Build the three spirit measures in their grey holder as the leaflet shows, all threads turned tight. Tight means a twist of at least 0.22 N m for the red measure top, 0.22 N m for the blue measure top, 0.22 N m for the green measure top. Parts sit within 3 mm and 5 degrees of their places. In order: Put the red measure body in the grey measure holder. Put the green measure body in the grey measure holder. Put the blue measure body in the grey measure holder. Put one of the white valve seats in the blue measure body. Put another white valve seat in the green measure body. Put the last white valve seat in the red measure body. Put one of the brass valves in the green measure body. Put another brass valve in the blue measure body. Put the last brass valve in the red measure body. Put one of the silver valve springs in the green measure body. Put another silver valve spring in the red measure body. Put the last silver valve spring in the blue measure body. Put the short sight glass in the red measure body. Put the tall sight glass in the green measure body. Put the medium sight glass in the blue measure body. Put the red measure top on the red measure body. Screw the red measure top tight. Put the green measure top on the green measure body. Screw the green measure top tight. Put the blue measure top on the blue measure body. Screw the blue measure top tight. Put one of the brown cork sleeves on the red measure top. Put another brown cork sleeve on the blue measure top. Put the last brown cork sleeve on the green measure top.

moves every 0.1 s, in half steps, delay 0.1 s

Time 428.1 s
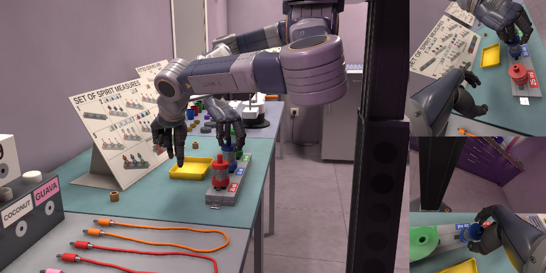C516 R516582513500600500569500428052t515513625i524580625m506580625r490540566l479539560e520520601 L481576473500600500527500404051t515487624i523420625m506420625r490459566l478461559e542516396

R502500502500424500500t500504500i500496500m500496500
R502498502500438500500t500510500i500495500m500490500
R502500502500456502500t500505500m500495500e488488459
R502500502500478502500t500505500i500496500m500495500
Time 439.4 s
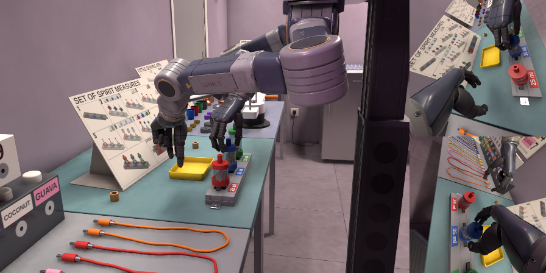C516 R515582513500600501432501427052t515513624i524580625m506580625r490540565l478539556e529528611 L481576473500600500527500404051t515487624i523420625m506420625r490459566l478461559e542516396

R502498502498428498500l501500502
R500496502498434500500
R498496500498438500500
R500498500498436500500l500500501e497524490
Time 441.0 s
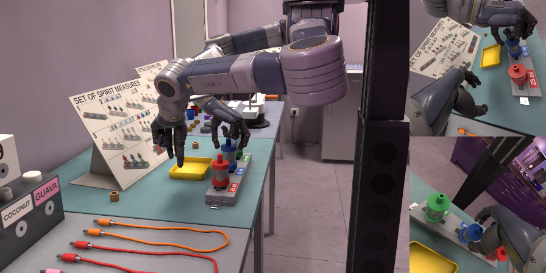C516 R515582513500600499598499482052t515513624i524580625m506580625r490540566l479539560e515519584 L481576473500600500527500404051t515487624i523420625m506420625r490459566l478461559e542516396

hold
hold
R500500500t500502500i499499500
R498500500t501508499i499497500m500497499l500500499
Rt500503500i500497500m500497500l501500500
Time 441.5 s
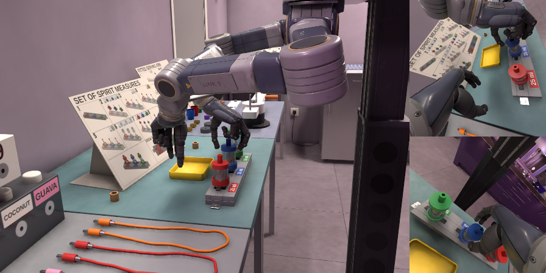C516 R515582513500600500599500483052t515513624i524580625m506580625r490540566l479539560e514519583 L481576473500600500527500404051t515487624i523420625m506420625r490459566l478461559e542516396

Rt500510500i500489500m500489500l501500500
R502498502t499509500i500488500m500489500l500500501
Rt500503500i500498500m500497500
Rt501515497i499496499m500497498r500500498l500500498
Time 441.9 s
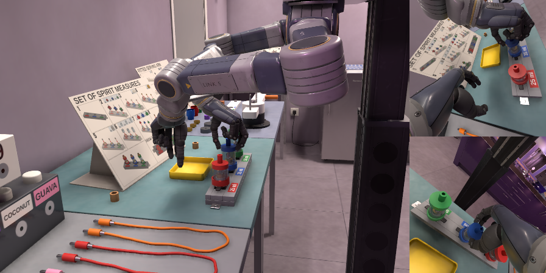C516 R515582513500600500599500483037t515520625i524571626m506572625r490540566l479539560e514519583 L481576473500600500527500404051t515487624i523420625m506420625r490459566l478461559e542516396

Rt503528492i499491497m500491496r500500497
Rt503533489i498485496m499486495
Rt503530490r500500497l501500497
R502500502498506500500t503531489i498481495m499482494r500500497e500496506
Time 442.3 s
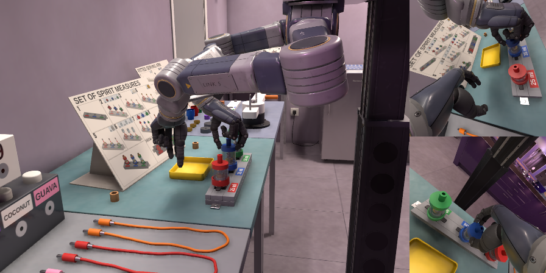C516 R515582513500600500599500483034t515524624i524573625m506574625r491540563l479539557e514519583 L481576473500600500527500404051t515487624i523420625m506420625r490459566l478461559e542516396

R502500502498516500500e503498516
R504500502500528500500t503531489r499500497l500500498
R504500500500538500500
R502500500500548500500t503532489i497483496r500501497l500500498e514506545
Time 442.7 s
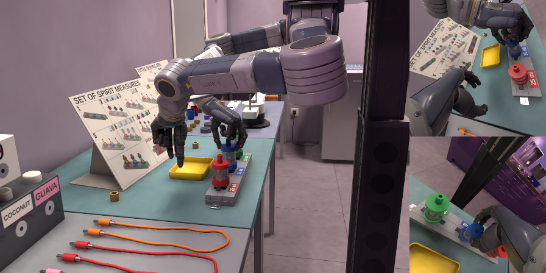C516 R515582513500600500596500471034t515523624i524572625m506573625r491540560l479539555e515519587 L481576473500600500527500404051t515487624i523420625m506420625r490459566l478461559e542516396

R502500502500554500500
R502500502500558500500r500501498l500501498
R502500502500558500500e523504553
R502500502498558502500
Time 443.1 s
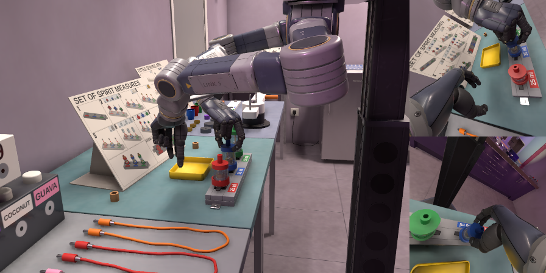C516 R515582513500600500577500436034t515523624i523572625m505573625r491541557l479539553e519520597 L481576473500600500527500404051t515487624i523420625m506420625r490459566l478461559e542516396

R502500502498558502500r499501499l500501499e522494547
R502500502500558500500
R500500502500558500500
R500500500500558500500r500502499l500501499e516480533
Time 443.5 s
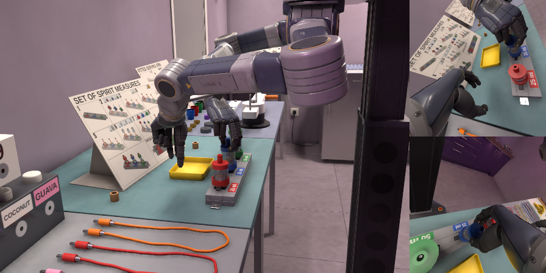C516 R515582513500600500536500407034t515523624i523572625m505573625r490542556l478541551e525518610 L481576473500600500527500404051t515487624i523420625m506420625r490459566l478461559e542516396

R502500502500558500500
R502500502500558500500e505462520
R502502502500558500500
R504502502500558500500
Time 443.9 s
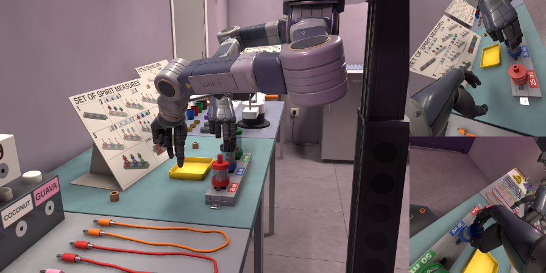C516 R515582513500600501493501400034t515523624i523572625m505573625r490543555l478542551e526511613 L481576473500600500527500404051t515487624i523420625m506420625r490459566l478461559e542516396

R504500502500560500500
R502500502500560500500
R500500502500560502500
R498500502500560502500
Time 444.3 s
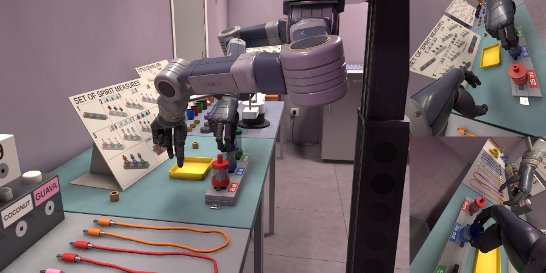C516 R515582513501600500456500410034t514523624i523572625m505573625r490543555l478542551e527516614 L481576473500600500527500404051t515487624i523420625m506420625r490459566l478461559e542516396

R498500502500558502500
R500500502500554502500
R500500502502550500500
R500500502502544500500e490530460
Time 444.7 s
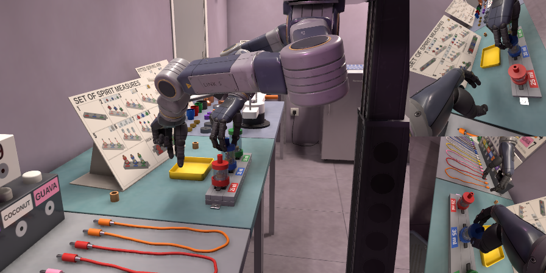C516 R515582513500600500419500441034t511523624i524571625m506573625r490543555l478542551e529533607 L481576473500600500527500404051t515487624i523420625m506420625r490459566l478461559e542516396

R500500504500538502500t509532489 L502498502
R502500504500538502500
R502500504502538500500t511531489i498485495m500483494
R502500504502538500500e492520456
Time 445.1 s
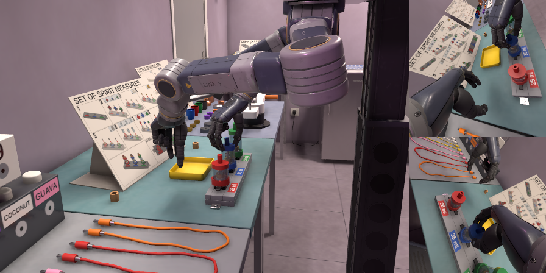C516 R515582513500600500406500467034t509523624i524570625m506574625r490543555l478542551e528539599 L481576473500600500527500404051t515487624i523420625m506420625r490459566l478461559e542516396

R502500502502536500500t513531490i497486496
R502500502500528500500
R502500504500518500500t515532489i497486496m498482494
R502500504502514500500
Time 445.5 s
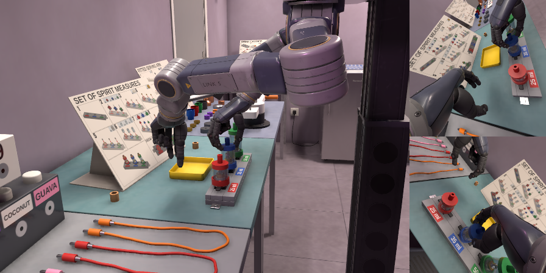C516 R515582513500600500401500487033t508523624i525570625m508574625r490543555l478542551e527542593 L481576473500600500527500404051t515487624i523420625m506420625r490459566l478461559e542516396

R502500504502514500500t517532489i497486496
R502500504500516500500
R502500502500516500500
R504500502500512500500t517532489m498483494
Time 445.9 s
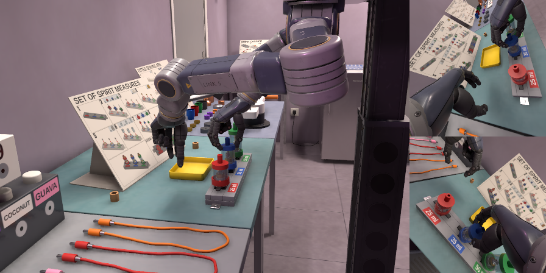C516 R515582513500600500400500496033t509523624i525570625m507574625r490543555l478542551e527543590 L481576473500600500527500404051t515487624i523420625m506420625r490459566l478461559e542516396

R504500504500510500500
R504500504500510500500t519532489
R502500502500508500500
R502500502502508500500
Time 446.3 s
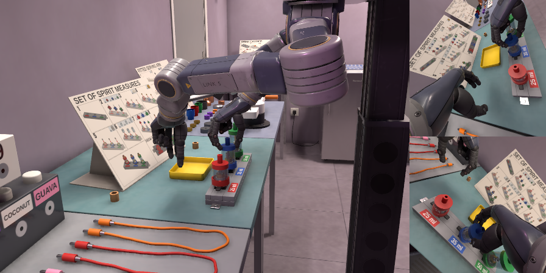C516 R515582513500600500400500503034t512523624i525570625m507574625r490543555l478542551e527545588 L481576473500600500527500404051t515487624i523420625m506420625r490459566l478461559e542516396

R504500504502510500500
Re496498492
Rt518532488i496485496
hold
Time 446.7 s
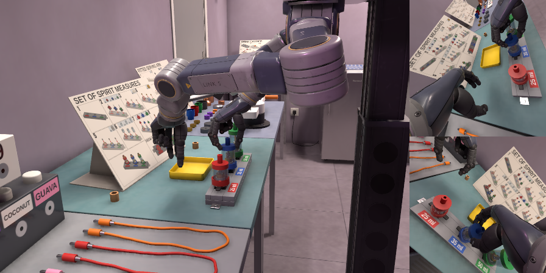C516 R515582513500600501400500506034t512523624i525570625m507574625r490543555l478542551e526544587 L481576473500600500527500404051t515487624i523420625m506420625r490459566l478461559e542516396

hold
hold
hold
hold
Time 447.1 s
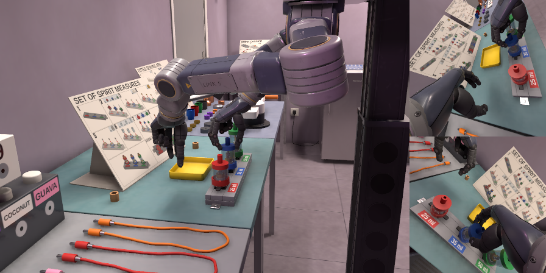C516 R515582513500600501400500506034t515523624i524570625m507574625r490543555l478542551e526544587 L481576473500600500527500404051t515487624i523420625m506420625r490459566l478461559e542516396

Rt508517496i498492498m499491497
Rt499500500i500499500m500499500
Rt500498500i500502500m500501500
Rt501498500i500503500m500503500
Rt502497500i500505500m500504500
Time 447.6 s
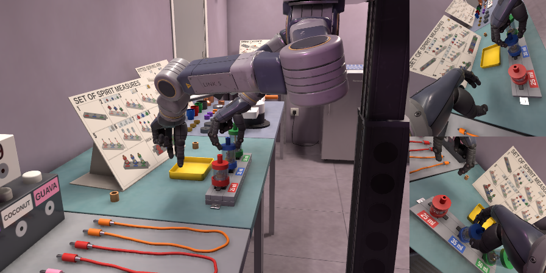C516 R515582513500600501400500507038t514520624i525571625m507575625r490543555l478542551e526544587 L481576473500600500527500404051t515487624i523420625m506420625r490459566l478461559e542516396

R502500500t501492500i500508500m500508500r500499502l500499501
Ri499510500m500506500r500496504l501498505
Rt500495500i499505500m500502500r500499505l501499504
Ri499501500r500499503l501498504
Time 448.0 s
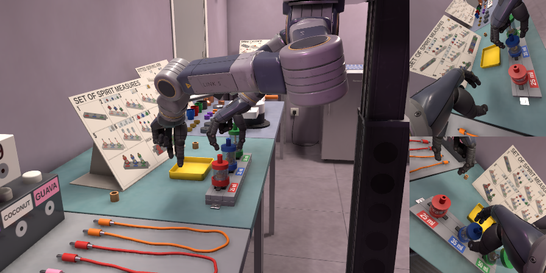C516 R515582513501600501400501508054t515513624i524582625m507582625r490541559l478540554e527545586 L481576473500600500527500404051t515487624i523420625m506420625r490459566l478461559e542516396

Rr500500506l501499504
Rl500499504
Rt500501500r500499505l500500504
Rr500500502l500500502
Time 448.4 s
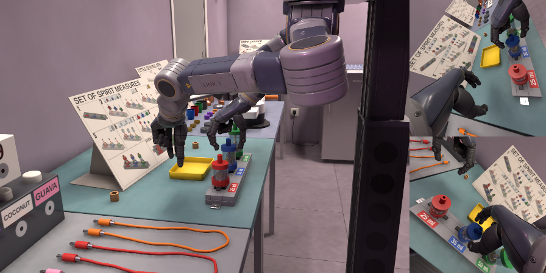C516 R515582513501600501400501508053t515513624i524580625m507581625r490540564l478539558e527545586 L481576473500600500527500404051t515487624i523420625m506420625r490459566l478461559e542516396

Rr500500501
hold
hold
hold
R500500500
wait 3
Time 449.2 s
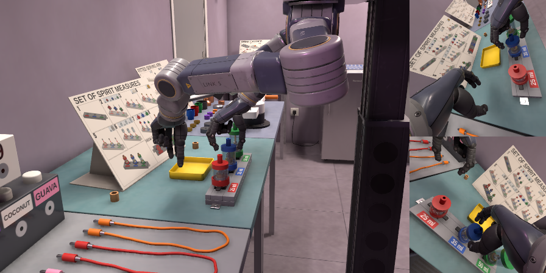C516 R515582513501600501400501507052t515513624i524580625m507581625r490540566l478539560e526545586 L481576473500600500527500404051t515487624i523420625m506420625r490459566l478461559e542516396

R504480502498500502500 L492498504500498500500t500495500i500505500m500505500
R504460502 L478500507500494500500
R502454504 L462508510500490502500m500505500
R500458506500496500500 L449516515500486502500t500496500i500505500m500505500
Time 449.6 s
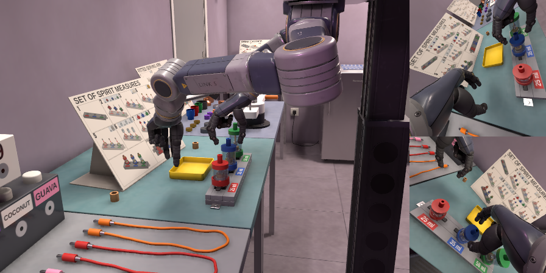C516 R515577513500600500400500507052t515513624i524580625m507581625r490540566l478539560e526544586 L477576474500600500530500404043t515483624i523424625m506424625r490459566l478461559e540516397

R493466522500490500500 L435524519500478500500t500496500m500504500e449510521
R488476541500486500500e505478558 L425530520500474500500e441506525
R481484561500480500500e521476591 L419532522500472502500t500497500l501500500e440508531
R476488577500474500500e542478616 L417532524498468502500t500490498i500505499m500505499r500500498l501500499e440510535
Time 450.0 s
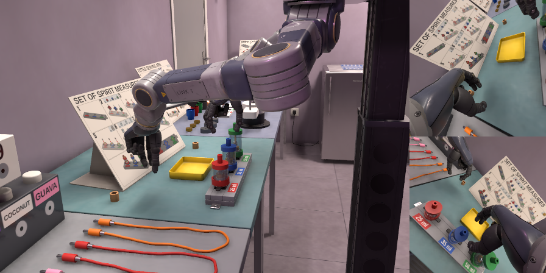C516 R511570521500600500400500496052t515513624i524580625m507581625r490540566l478539560e527539597 L459584478501600500548500412035t516479624i523429625m506428625r490459566l478461559e526519403

R475490591500472500500e567476629 L419530524498468502500t500499500i500501500m500501500r500501500l501500500e440510539
R473490598500474500500e589474628 L421530522500472502500t500493499i500504500m500504499r500500499l500500499e444512541
R477492599500476500500e604472615 L433532517500476502500t499504501i500497501m500498501r500500501l500500501e454512540
R481492599500480500500e613472598 L449530513500480502500r500500501e462514534
